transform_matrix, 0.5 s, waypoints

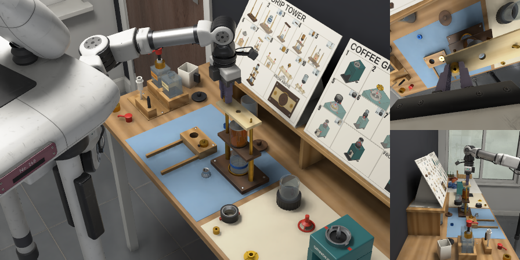R 749 -75 260, 1 -1 -100, -45 -89 0, 18. Camera -439 -973 1329, 59 51 -62, 62 -78 -5
matrix: 0.893 -0.450 0.010 0.749 -0.450 -0.893 -0.008 -0.075 0.013 0.003 -1.000 0.260; gripper: 0.018

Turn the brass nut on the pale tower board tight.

matrix: 0.850 -0.527 0.006 0.749 -0.527 -0.850 -0.007 -0.075 0.009 0.003 -1.000 0.258; gripper: 0.028
